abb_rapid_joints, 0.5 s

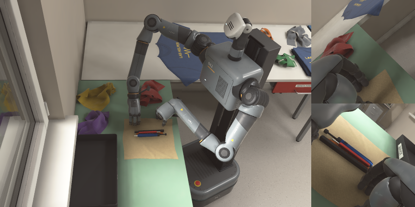R joints 89 73 -129 106 -14 15 89, 496 -166 800, -1 1 -100, 40 92 1, 30, tips 16 24 124, 26 70 125, 6 70 125, -15 70 121. L joints 32 23 -55 115 65 -79 -39, 360 -94 799, 0 0 -100, 41 91 0, 30, tips 17 -24 124, 26 -70 125, 6 -70 125, -15 -71 121. Torso joints 608. Base. Camera 1052 847 2133, -39 -58 -72, -87 48 8
T_ROB_R: MoveAbsJ [89.5,73.4,-129.0,105.6,-14.1,15.3,89.1], vmax, fine, tool0;
T_ROB_R: g_MoveTo 29.9;
T_ROB_R: Set_thumb [16.3,23.8,124.1];
T_ROB_R: Set_index [25.6,70.3,124.9];
T_ROB_R: Set_middle [5.6,70.1,124.5];
T_ROB_R: Set_ring [-14.7,70.2,120.9];
T_ROB_L: MoveAbsJ [32.3,23.4,-54.7,114.9,65.3,-79.0,-38.8], vmax, fine, tool0;
T_ROB_L: g_MoveTo 29.6;
T_ROB_L: Set_thumb [17.0,-23.8,124.2];
T_ROB_L: Set_index [25.6,-70.1,125.0];
T_ROB_L: Set_middle [5.6,-69.7,124.9];
T_ROB_L: Set_ring [-14.7,-70.7,120.8];
Set_torso [608.3];
Set_base [0.0,0.0,0.0];

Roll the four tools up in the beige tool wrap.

T_ROB_R: MoveAbsJ [88.0,72.9,-128.1,104.9,-13.8,15.0,88.3], vmax, fine, tool0;
T_ROB_R: g_MoveTo 30.2;
T_ROB_R: Set_thumb [16.4,23.8,124.1];
T_ROB_R: Set_index [25.3,70.4,124.8];
T_ROB_R: Set_middle [5.6,70.6,124.1];
T_ROB_R: Set_ring [-14.3,70.3,120.9];
T_ROB_L: MoveAbsJ [32.2,23.2,-55.0,114.1,65.1,-78.5,-39.3], vmax, fine, tool0;
T_ROB_L: g_MoveTo 29.4;
T_ROB_L: Set_thumb [17.1,-23.7,124.2];
T_ROB_L: Set_index [26.0,-70.1,125.0];
T_ROB_L: Set_middle [5.6,-69.8,124.8];
T_ROB_L: Set_ring [-15.0,-70.7,120.8];
